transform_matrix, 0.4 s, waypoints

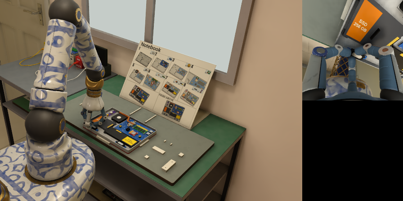R 373 155 34, -13 -1 -99, -1 -100 1, 13, tips 0 -12 131, 14 6 133, -14 6 133. Base. Camera -360 -677 812, 70 50 -50, 61 -79 7
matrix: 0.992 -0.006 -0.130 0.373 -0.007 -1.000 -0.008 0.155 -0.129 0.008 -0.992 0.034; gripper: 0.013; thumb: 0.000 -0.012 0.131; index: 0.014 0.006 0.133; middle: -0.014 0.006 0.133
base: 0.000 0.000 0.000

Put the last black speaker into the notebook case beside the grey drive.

matrix: 0.992 -0.005 -0.129 0.373 -0.006 -1.000 -0.007 0.155 -0.129 0.008 -0.992 0.033; gripper: 0.011; thumb: 0.000 -0.011 0.130; index: 0.014 0.006 0.132; middle: -0.014 0.006 0.132
